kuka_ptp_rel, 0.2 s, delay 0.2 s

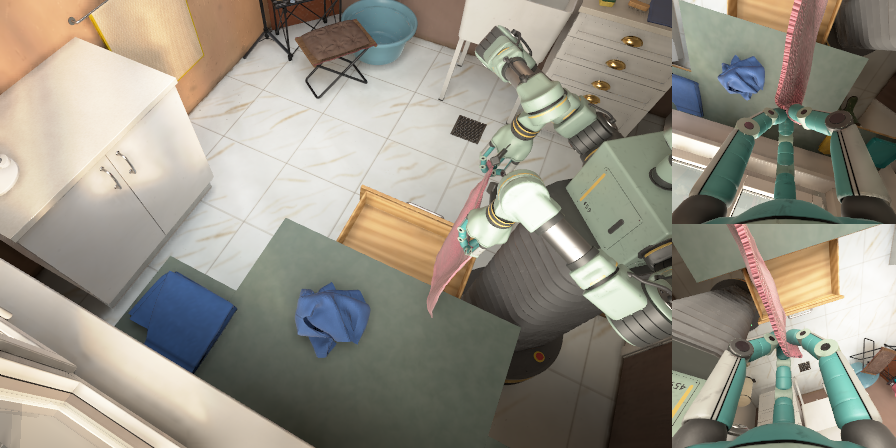R joints 123 35 -80 116 -110 132 -58, 379 -151 1320, 14 -5 -99, 9 -99 7, 1, tips 0 -7 148, 8 6 148, -7 3 148. L joints 123 18 -96 82 -99 111 -147, 515 42 1320, 12 -10 -99, -99 -9 -11, 1, tips 0 15 146, 3 -2 148, -6 -1 147. Torso joints 479. Base. Camera 906 403 2183, -10 -48 -87, -98 21 0

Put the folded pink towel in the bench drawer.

R: GRIP(48.0)
L: GRIP(42.4)
